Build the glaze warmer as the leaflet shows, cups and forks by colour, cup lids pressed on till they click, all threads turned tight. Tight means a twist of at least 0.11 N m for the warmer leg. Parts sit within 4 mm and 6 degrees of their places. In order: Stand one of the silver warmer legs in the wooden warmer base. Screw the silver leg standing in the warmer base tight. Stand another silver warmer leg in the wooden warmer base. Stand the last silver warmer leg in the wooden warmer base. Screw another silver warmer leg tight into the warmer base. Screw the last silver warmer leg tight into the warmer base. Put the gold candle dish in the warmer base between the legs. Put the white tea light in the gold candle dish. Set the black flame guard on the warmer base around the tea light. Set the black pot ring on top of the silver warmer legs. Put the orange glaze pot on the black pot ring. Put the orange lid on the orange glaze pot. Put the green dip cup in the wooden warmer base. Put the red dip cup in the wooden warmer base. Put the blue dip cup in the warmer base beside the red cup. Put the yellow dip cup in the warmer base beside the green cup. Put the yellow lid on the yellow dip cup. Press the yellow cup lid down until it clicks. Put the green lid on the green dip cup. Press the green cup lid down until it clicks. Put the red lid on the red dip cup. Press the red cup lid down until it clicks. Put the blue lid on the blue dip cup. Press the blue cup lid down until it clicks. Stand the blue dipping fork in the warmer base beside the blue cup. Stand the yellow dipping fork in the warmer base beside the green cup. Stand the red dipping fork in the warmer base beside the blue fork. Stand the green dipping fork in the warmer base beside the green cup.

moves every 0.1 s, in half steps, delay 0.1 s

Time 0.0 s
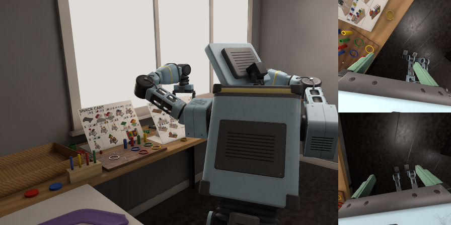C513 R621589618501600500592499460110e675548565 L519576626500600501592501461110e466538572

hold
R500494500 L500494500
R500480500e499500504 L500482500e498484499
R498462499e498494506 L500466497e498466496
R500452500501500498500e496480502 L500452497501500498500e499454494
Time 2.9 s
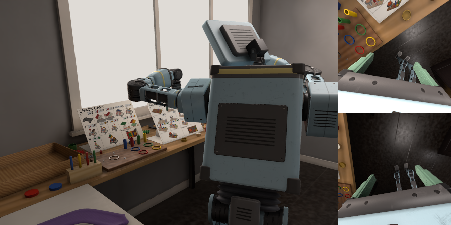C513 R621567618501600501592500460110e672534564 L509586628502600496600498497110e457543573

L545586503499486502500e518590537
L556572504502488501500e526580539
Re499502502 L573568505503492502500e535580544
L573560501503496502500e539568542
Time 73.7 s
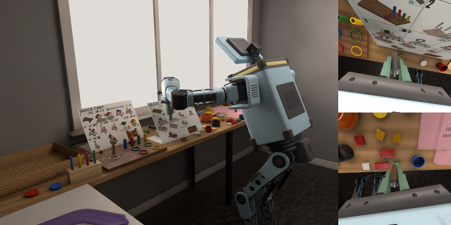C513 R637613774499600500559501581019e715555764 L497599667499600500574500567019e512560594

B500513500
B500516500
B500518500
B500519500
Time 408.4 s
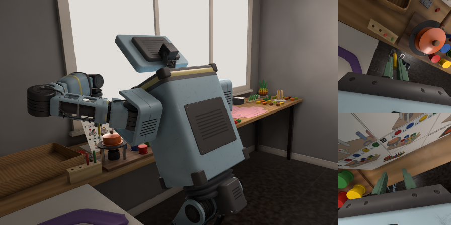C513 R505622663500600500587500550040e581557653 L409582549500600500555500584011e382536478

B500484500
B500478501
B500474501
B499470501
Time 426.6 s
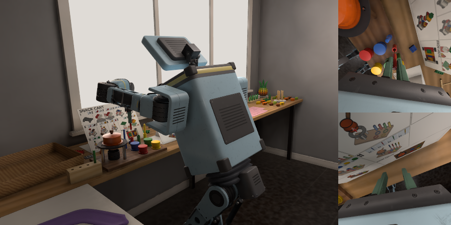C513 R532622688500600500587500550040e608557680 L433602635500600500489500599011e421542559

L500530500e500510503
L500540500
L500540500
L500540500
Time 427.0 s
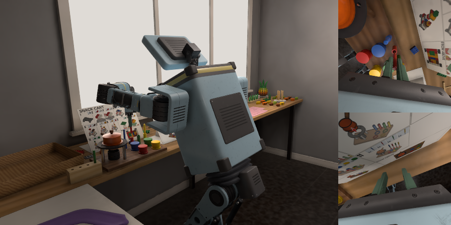C513 R532623689500600500587500550040e608557680 L433609635500600500489500599011e421544559

L500536500
L500530500
L500518500
hold
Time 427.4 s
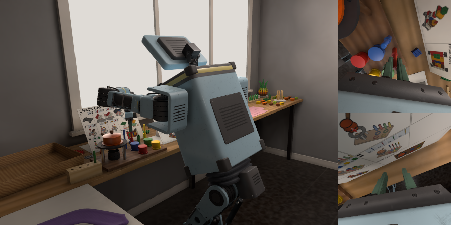C513 R532622689500600500587500550040e608557680 L433617634500600500489500599011e421548560

hold
L500500500500500500510
hold
hold
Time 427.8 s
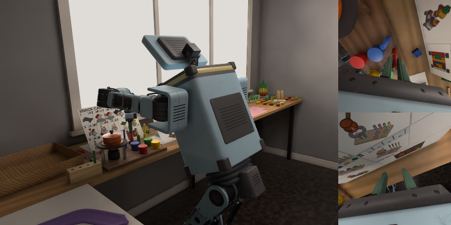C513 R532622689500600500587500550040e608557680 L433618634500600500489500599021e421549560

hold
hold
hold
hold
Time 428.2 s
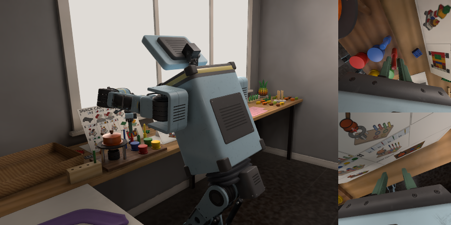C513 R532622689500600500587500550040e608557680 L433618634500600500489500599021e421549560

hold
hold
hold
hold
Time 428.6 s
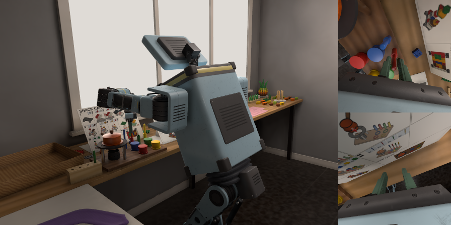C513 R532622689500600500587500550040e608557680 L433618634500600500489500599021e421549560

hold
L500480500
L500456500
L497432497501506501500
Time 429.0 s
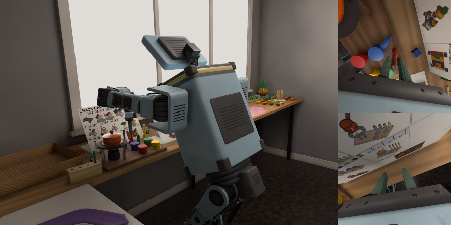C513 R532622689500600500587500550040e608557680 L433615635500600500489500599021e421548560

L491420489499512501500e498456487
L474426467499516501500e486456465
L452444443500520500503e472470440
L437472426500520500500e464488424
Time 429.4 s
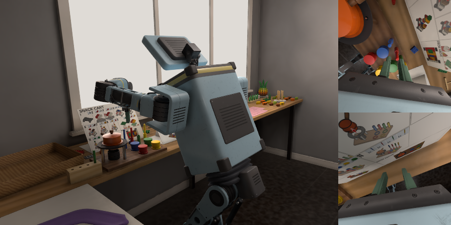C513 R532623689500600500587500550040e608557680 L429599630499600500499500600021e420540555

L430492420500518500500e464500419
L430502420499516499500e468506414
L432498418500516500500e474504417
L436498417500518500500e480502414
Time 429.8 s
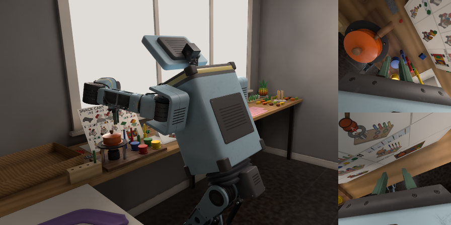C513 R532622689500600500587500550040e608557680 L414597612500600500512500599024e412539537

L440504412500518500500
L451506406500518500500
L467510402499518501503
L479514397499516501500
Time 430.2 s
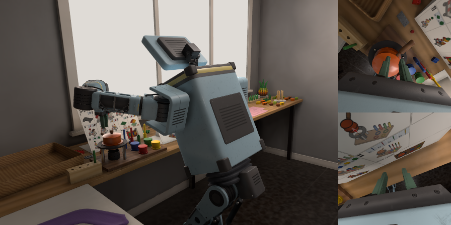C513 R532622689500600500587500550040e608557680 L403597592500600500526500597024e408541517

L488516397500516500500
L491518397499518499500e513518402
L492518396499518499500e522516399
L493516400500516500500
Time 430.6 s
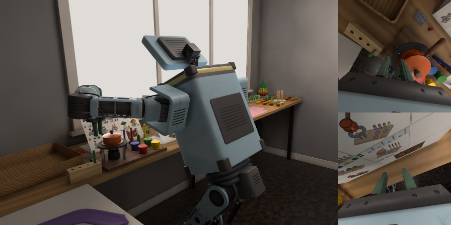C513 R532622688500600500587500550040e608557680 L400601569500600500539500592027e410545495

L495514407500514500500
L494512428497512500500
L496508452497508500500
L498504476
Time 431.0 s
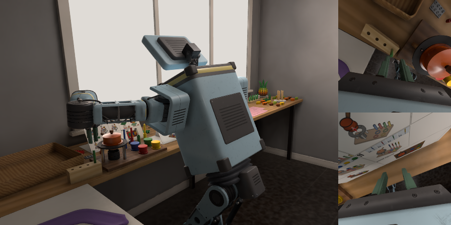C513 R532622688500600500587500550040e608557680 L399604551499600500548500588027e416550477

L500502494500500500500
hold
hold
hold
hold
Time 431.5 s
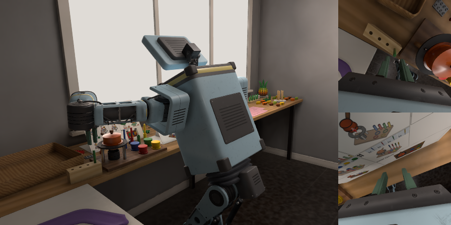C513 R532622689500600500587500550040e608557680 L399604549499600500548500588027e417550474

hold
L500514500
L500528500
L500544500
L501552499
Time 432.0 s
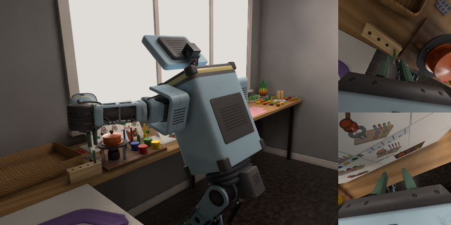C513 R532622689500600500587500550040e608557680 L399609549499600500548500588027e417551474

L500550500501500499500
L500542500
L500532500
L501522501
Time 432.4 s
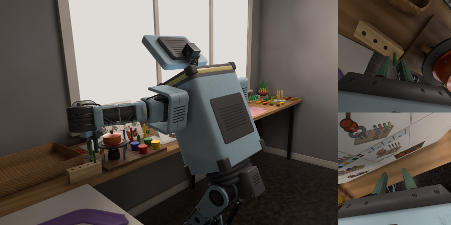C513 R532622689500600500587500550040e608557680 L399619549500600500548500588027e417553474

L501512501
L500504500
hold
hold
hold
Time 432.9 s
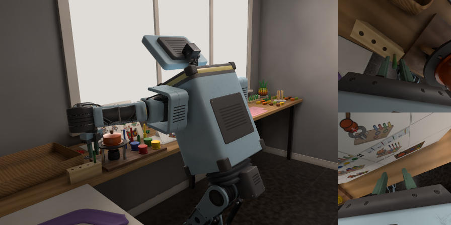C513 R532622689500600500587500550040e608557680 L399621549500600500548500587027e417554475

hold
hold
L500500500500500500482
hold
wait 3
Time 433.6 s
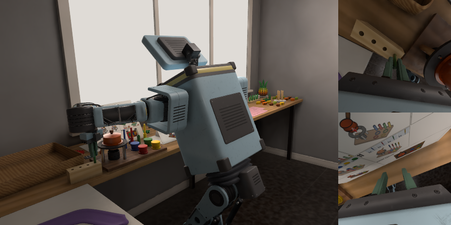C513 R532622689500600500587500550040e608557680 L399621549500600500548500587011e417554475

L500500500500500500497
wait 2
L500480500
L500458500
L500438500
L500426500e500480497
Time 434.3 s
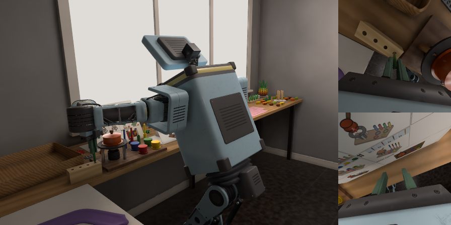C513 R532622689500600500587500550040e608557680 L399615549500600500548500588011e417553474

L501414501e500476503
L504408504
L513406512499498501500
L522406524
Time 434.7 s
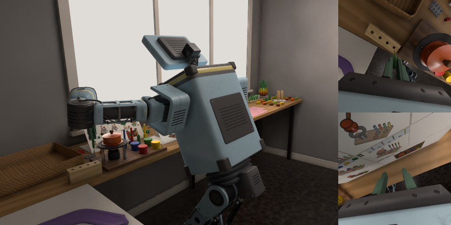C513 R532622689500600500587500550040e608557680 L400596550500600501548500588011e417549474

L536416540499498499500
L548432554499496499500e483458556
L558454567e483456564
L564472575500498500500
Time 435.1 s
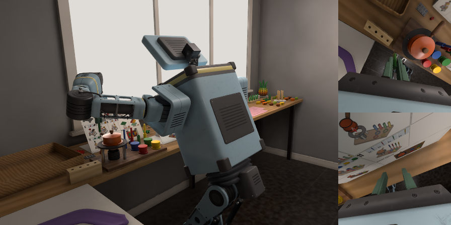C513 R532622689500600500587500550040e608557680 L408579560500600500546500589011e414542483

L567490578
L565500579500498500500
L561504583e494470588
L557508588501498499500
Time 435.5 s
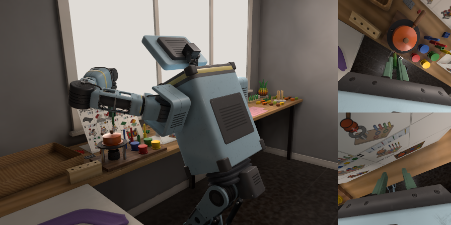C513 R532622688500600500587500550040e608557680 L423577577499600500545501589011e411535500

L552510591501498499500
L545514592501498499500
L539516595501498499500
L533520595500498500500e521492600
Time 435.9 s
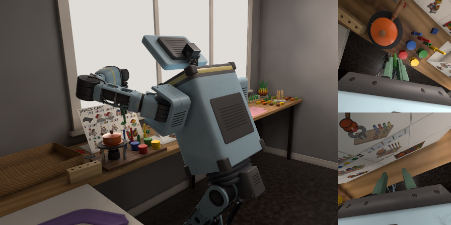C513 R532622689500600500587500550040e608557680 L434579597500600500543500590011e411530521

L528524598500498500500
L521524600
L518526600503498500500
L515526600
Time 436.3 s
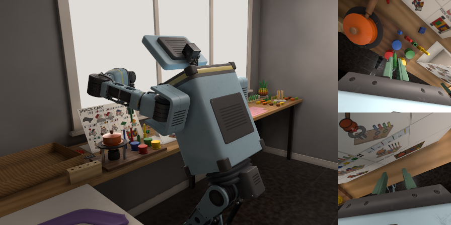C513 R532622689500600500587500550040e608557680 L439584619500600499542501591011e416531543

L514526596500498500500
L513526587500498500500e547516578
L510520568e541508558
L504512545
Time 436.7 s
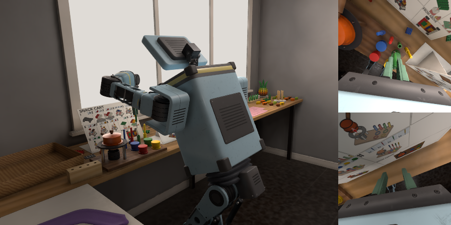C513 R532622689500600500587500550040e608557680 L443590639500600499541501591011e426535563

L501506523
hold
hold
hold
